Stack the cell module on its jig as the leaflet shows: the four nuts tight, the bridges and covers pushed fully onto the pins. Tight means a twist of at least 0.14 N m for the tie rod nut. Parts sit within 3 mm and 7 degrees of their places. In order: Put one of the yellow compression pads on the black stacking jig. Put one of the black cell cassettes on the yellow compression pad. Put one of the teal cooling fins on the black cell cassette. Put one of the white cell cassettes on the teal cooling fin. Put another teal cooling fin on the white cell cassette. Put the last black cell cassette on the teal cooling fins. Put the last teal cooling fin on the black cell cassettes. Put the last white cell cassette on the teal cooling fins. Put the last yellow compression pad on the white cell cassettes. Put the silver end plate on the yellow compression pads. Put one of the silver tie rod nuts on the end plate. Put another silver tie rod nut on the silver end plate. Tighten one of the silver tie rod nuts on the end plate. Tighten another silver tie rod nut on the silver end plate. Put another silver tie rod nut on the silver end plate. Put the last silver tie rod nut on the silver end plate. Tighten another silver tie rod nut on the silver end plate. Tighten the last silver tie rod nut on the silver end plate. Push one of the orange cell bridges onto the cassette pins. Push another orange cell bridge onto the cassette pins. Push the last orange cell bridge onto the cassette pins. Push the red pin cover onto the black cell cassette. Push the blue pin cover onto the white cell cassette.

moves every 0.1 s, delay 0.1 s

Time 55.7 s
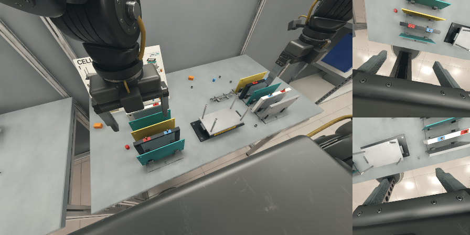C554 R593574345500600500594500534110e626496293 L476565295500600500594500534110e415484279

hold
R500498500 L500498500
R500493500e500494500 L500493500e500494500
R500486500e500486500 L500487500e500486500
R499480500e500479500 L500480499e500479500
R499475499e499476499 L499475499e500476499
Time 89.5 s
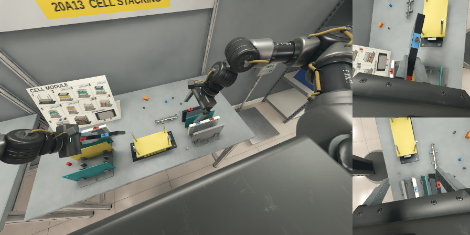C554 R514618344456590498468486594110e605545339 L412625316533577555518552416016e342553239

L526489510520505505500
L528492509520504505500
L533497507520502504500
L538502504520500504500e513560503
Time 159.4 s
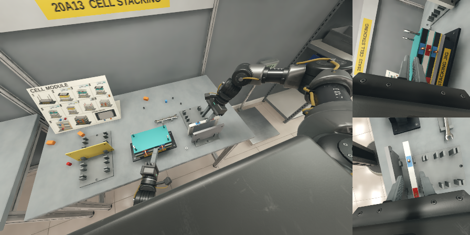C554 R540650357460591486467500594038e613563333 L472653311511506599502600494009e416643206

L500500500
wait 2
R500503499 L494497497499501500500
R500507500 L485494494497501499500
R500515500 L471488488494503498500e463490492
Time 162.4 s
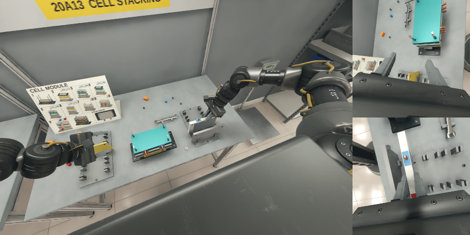C554 R539652356461591486468500595016e612565333 L422628312534574557517555418077e345572238

R478450493505499503500 L485484495479493496500
R474456492507499503500 L486485496480493495500
R471465493510498505500e499488502 L488485496481494495500
R472475493513496507500e501493500 L489487496483495496500
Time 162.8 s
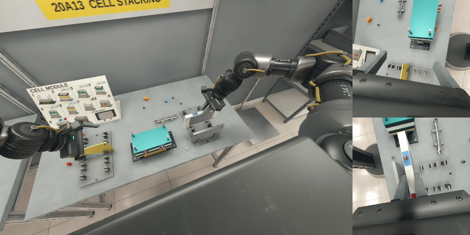C554 R531634354458591493467492594016e614558333 L416622310535586539527530409110e344560245

R473483493516495509500e504498497 L492489496487497497500
R475487494517495509500 L496493497491498499500
R475488494518495509500
R474488494518494510500 L500499499
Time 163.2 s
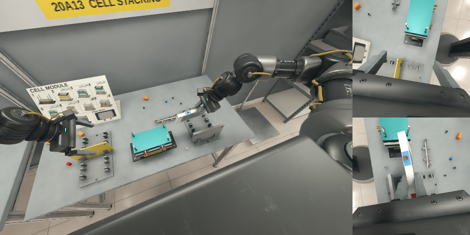C554 R520628352449585510464468587016e615557332 L414618309536590526532514406110e345554248

R474488494518494510500
R474488494518495509500
R474488493519495509500
R473489492519495510500
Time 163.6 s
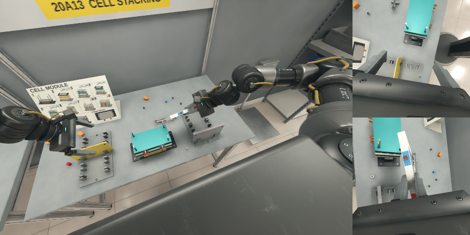C554 R510624350438574526463444574016e615561332 L414618309536590525532514406110e346554249

R472491489519496510500
R470495486518498509500
R470500481517500509500
R469505478516502509500
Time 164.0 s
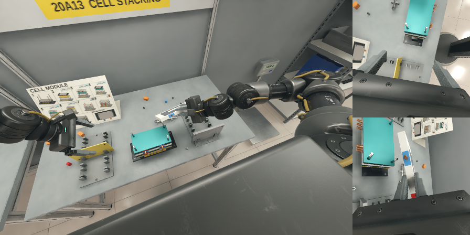C554 R498622346429558540468423555016e613572331 L414618309536590526532514406110e345554249

R472507477515503508500e483584466
R475507479513504507500e478591452
R476508479513504508500e471594436
R474509478515504508500e462592422
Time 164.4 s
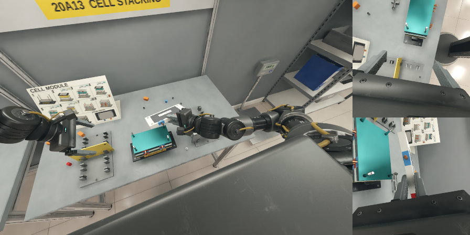C554 R487625338426542552478411540016e606602320 L414618309536590525532514406110e346554249

R471510475517505509500e456581415
R469511473518506509500
R469513472518507509500
R470517473518506509500
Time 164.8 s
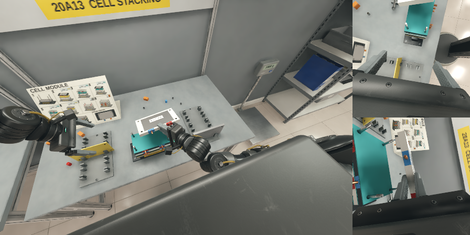C554 R476629329426522564490403521016e590633291 L414618309536590526532514406110e346554249

R474521475518506508500
R480522479515504506500
R487519485510503504500
R494513492
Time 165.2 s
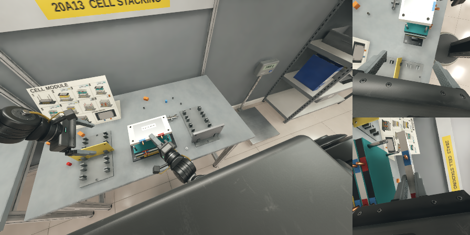C554 R466638321431501572500400501016e577642272 L414618309536590526532514406110e346554249

R498507497
hold
hold
hold
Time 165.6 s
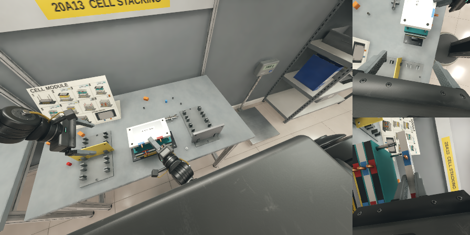C554 R465641320431499572500400499016e575642269 L414618309536590526532514406110e346554249

hold
R500499499
R501500499
R501501499502500501500
R501502499503500501500
R501503499
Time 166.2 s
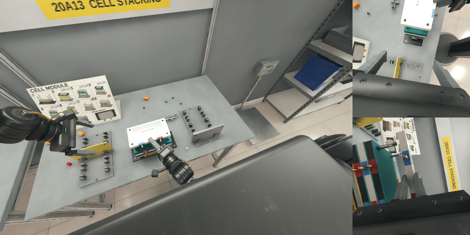C554 R465641320431499572500400499016e575642269 L414618309536590526532514406110e346554249

R500504499
R500504500
R500503500502501501500
R501503500
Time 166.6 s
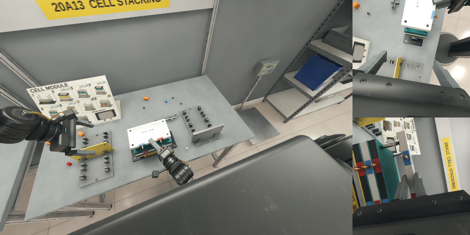C554 R465643320431498572501400498016e575642269 L414618309536590526532514406110e346554249

R501502499
R500501500
hold
R500499500
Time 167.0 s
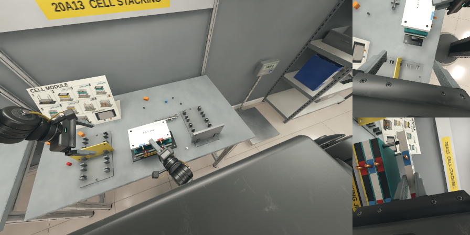C554 R466645320432498573501400497016e575642268 L414618309536590526532514406110e346554249

hold
hold
R500500500501500500500 L495504502499500499460
R500503500 L488510504498500499460
R501507500500500500500 L477520507497500499460
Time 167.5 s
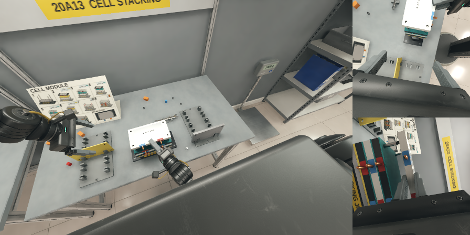C554 R465646320431498573500400498016e575642268 L412619310536590525532513406102e345554249

R501510500499500500500 L468527511496500498460
R501510500498500499500e501500503 L460532514495500498460
R501508500 L458535514494500498460
R501504500500500500500 L459536512495500499500
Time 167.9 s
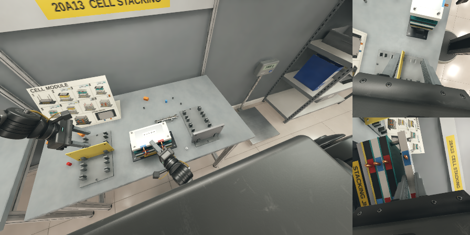C554 R466650320431501573499400501016e575642268 L400630315539590519532506405044e345558247

R501503500499500500515 L462536509495499499500
R501501500499500500507 L468535504
L474534499499500500500
R502498498 L482527497500500500500e501507500
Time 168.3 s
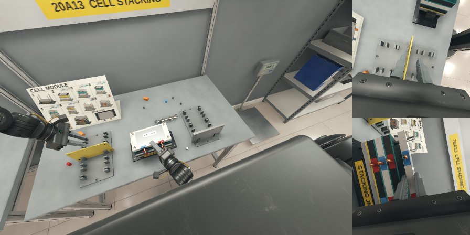C554 R466651320431503572499400503023e575642269 L386644318540590514532500405026e347563250

R503500495 L489518497e500503500
R506500491 L495508499e500502500
R510499487
R512499483
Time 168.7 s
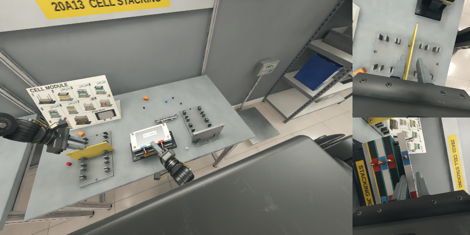C554 R467651318431503572499400502023e576642268 L381650317541590514532500405026e347566250

R511499482
R508499485
R505499490 L500500500
R503500495
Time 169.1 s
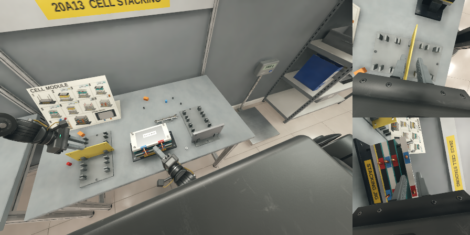C554 R471650312431503573499400502023e580642264 L381650317540590514532500405026e347566250

hold
hold
hold
R498496500
R497492500501500500500
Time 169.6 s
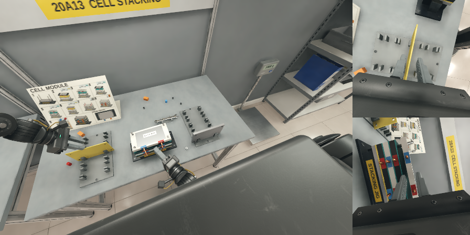C554 R472650311431503573499400502023e581641262 L381650317540590514532500405026e347566250

R494486501501500501500
R493483501502499501500
R493484501
R495488501
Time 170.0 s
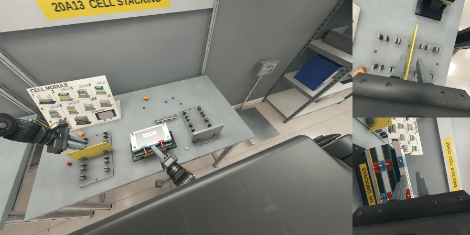C554 R469645311431501572500400500023e579642263 L381650317540590514532500405026e347566250

R496494503
R497497507
R495499513
R494500517
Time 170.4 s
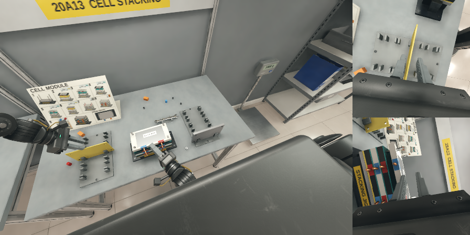C554 R468643313431500572500400500023e578642264 L381650317540590514532500405026e347566250

R494500516
R496500512
hold
hold
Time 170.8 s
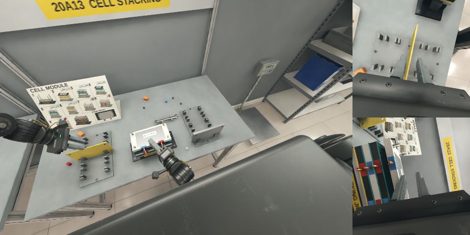C554 R466642319431500572500400500023e576642268 L381651317540590514532500405026e347566250

hold
hold
hold
R500501500
hold
